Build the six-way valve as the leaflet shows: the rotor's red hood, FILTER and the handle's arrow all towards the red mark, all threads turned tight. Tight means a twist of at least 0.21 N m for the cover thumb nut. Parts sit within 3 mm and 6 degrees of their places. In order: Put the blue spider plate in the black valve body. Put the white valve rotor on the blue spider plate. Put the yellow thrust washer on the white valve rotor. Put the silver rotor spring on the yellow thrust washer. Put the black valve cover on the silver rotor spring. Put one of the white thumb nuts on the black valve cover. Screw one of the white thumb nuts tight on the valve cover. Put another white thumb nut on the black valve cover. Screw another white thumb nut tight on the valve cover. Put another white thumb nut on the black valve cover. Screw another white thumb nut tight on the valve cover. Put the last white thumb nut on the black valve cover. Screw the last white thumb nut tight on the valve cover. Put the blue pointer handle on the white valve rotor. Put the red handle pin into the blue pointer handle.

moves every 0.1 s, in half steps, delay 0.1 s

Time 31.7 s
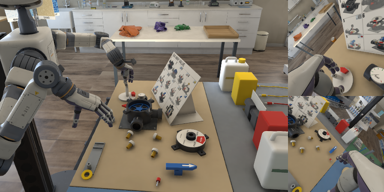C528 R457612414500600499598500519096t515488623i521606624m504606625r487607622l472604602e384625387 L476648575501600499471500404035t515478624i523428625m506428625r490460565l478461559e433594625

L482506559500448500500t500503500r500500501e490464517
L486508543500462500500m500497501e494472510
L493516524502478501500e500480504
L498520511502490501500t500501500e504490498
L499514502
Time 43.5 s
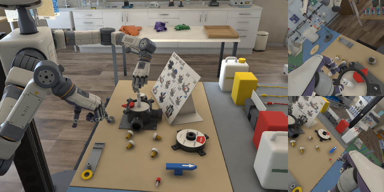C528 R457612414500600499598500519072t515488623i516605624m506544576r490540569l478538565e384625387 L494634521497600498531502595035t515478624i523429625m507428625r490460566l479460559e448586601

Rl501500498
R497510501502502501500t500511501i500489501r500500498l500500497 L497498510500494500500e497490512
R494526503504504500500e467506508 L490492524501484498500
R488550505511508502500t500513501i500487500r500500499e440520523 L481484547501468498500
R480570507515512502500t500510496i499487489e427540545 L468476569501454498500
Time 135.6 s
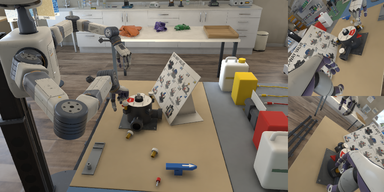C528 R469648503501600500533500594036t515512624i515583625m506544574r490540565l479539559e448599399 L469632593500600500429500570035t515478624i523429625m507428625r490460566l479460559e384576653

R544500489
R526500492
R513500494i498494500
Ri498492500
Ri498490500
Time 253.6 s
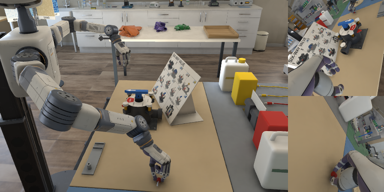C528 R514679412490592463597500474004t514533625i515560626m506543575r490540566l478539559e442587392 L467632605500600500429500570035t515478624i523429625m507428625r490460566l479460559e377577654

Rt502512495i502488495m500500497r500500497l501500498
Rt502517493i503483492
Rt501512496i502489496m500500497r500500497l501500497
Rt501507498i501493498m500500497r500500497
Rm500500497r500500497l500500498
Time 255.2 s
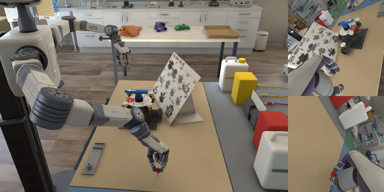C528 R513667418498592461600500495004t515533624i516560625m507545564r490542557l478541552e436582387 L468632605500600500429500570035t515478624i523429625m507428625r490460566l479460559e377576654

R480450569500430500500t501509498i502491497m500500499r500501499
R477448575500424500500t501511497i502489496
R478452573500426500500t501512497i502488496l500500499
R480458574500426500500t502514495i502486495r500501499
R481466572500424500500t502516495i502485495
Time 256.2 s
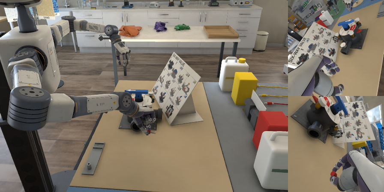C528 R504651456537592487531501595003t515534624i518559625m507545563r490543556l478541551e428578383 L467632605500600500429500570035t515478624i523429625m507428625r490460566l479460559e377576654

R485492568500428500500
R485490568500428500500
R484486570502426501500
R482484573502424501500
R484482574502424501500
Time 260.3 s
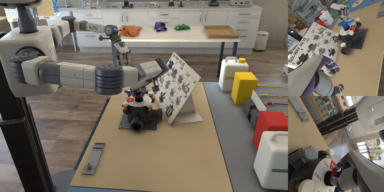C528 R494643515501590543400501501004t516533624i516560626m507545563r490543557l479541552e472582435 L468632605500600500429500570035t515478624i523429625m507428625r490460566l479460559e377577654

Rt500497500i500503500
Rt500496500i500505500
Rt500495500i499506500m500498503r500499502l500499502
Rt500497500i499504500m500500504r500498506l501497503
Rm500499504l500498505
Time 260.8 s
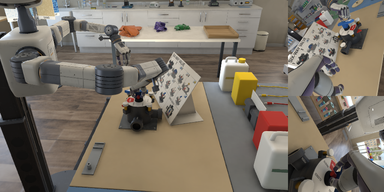C528 R494643515501590543400501501012t515528624i515566626m507544565r490542558l478541553e472582435 L468632605500600500429500570035t515478624i523429625m507428625r490460566l479460559e377577654

Rm500500507r500500504
R499494490r500500502l500500503
R498484480m499500505r500500502
R499468478l501500502
R498450487t500496500i500503500m500500502r500500502
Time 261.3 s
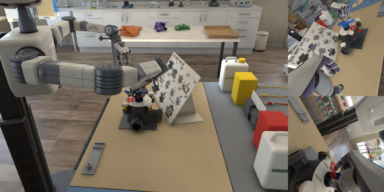C528 R493641513501590543400501501013t515527624i515567626m506543573r490541564l479539558e471581432 L468632605500600500429500570035t515478624i523429625m507428625r490460566l479460559e377577654

R499424497t500484500i500515500l500500502e497460494
R500402500t500477500i500522500m500500501r500499501l500500501e498448499
R500390500e497446501
R498398499e498456503
R500418500e496466502
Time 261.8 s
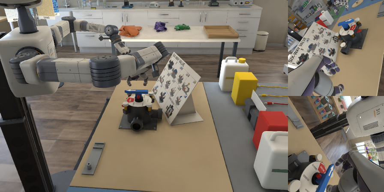C528 R493619512501590543400501501045t515506624i515588626m506543574r490540566l479539560e470570431 L468632605500600500429500570035t515478624i523429625m507428625r490460566l479460559e377577654

R500444500e500476507
R502472501
R502490501
R500500500
hold
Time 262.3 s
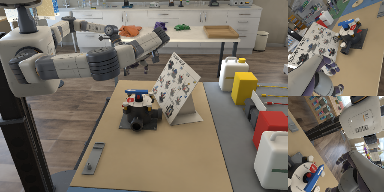C528 R493608512501590543400501501048t515504624i515589626m506543574r490540566l479539560e469566431 L468632605500600500429500570035t515478624i523429625m507428625r490460566l479460559e377577654

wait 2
R498518496500508500500
R495540492502518501500
R492570486502530501500e485530451
R492588482500538500500e478532443
R491594481500542500500e477536445
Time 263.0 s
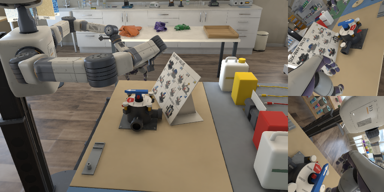C528 R492621509509590543402500520048t515504624i515589626m506543574r490540566l479539560e467572423 L468632605500600500429500570035t515478624i523429625m507428625r490460566l479460559e377577654

R490588485500540500500e475532448
R492566493500530500500
R495546501500520500500
R499528513500510500500
R501518522
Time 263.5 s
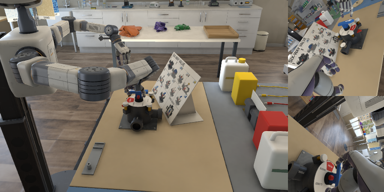C528 R491637508519590539409500542048t515504624i515589626m506543574r490540566l479539560e463578416 L468632605500600500429500570035t515478624i523429625m507428625r490460566l479460559e377577654

R502510520
R501506514
R499502509
R499500506
R500500504
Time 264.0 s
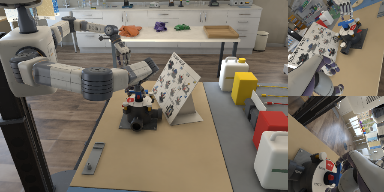C528 R491638512519590539409500542048t515504624i515589626m506543574r490540566l479539560e465579419 L468632605500600500429500570035t515478624i523429625m507428625r490460566l479460559e377577654

hold
R501500503
hold
hold
hold
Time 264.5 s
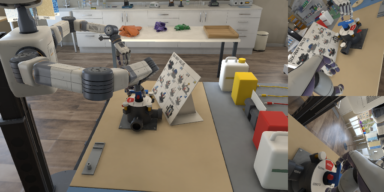C528 R491638513519590539409500542048t515504624i515589626m506543574r490540566l479539560e465579419 L468632605500600500429500570035t515478624i523429625m507428625r490460566l479460559e377577654

R499492483
R498482468e485484475
R499466469
R500450481
R503424490
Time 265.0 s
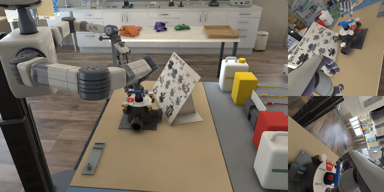C528 R491632507519590539409500542048t515504624i515589626m506543574r490540566l479539560e463575415 L468631605500600500429500570035t515478624i523429625m507428625r490460566l479460559e377578654

R506404497e495460497
R507394500e496452502
R507400500e497456505
R503424499e499472506
R503446499e498480503
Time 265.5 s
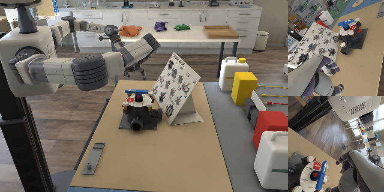C528 R492608507519590539409501542048t515504624i515589626m506543574r490540566l479539560e462566415 L467632605500600500429500570035t515478624i523429625m507428625r490460566l479460559e377577654

R502474501e497486501
Re501496503
hold
hold
hold
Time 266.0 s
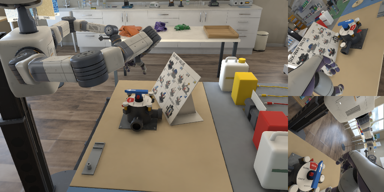C528 R493605507519590539409500542048t515504624i515589626m506543574r490540566l479539560e462564415 L468632605500600500429500570035t515478624i523429625m507428625r490460566l479460559e377577654

hold
hold
hold
hold
hold
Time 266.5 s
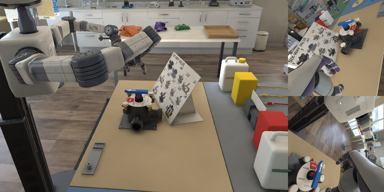C528 R493605507519590539409500542048t515504624i515589626m506543574r490540566l479539560e462564415 L468632605500600500429500570035t515478624i523429625m507428625r490460566l479460559e377577654

hold
hold
hold
hold
hold
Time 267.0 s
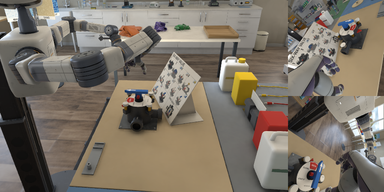C528 R493605507519590539409500542048t515504624i515589626m506543574r490540566l479539560e462564415 L468632605500600500429500570035t515478624i523429625m507428625r490460566l479460559e377577654

done
